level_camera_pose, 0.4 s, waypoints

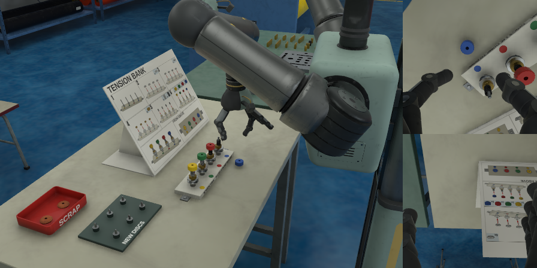R 17 398 1494, 0 100 0, -30 0 -95, 126, tips 0 -75 145, 23 74 147, 0 74 147, -23 74 147. L 100 590 1144, 3 100 1, -94 3 -33, 52, tips 0 41 145, 23 -102 129, 0 -28 147, -23 -99 132. Base. Camera 701, 0 46 89, 100 1 0
R504600623500600500470500405126t500500500i500500500m500500500r500500500 L525647536503600501406503467052t500500500i500500500m500500500r500500500 B500500500

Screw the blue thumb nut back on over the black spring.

R504599624500600500470500405126 L527651535502600503453503412033t500488500i500501500m500507499r500496497
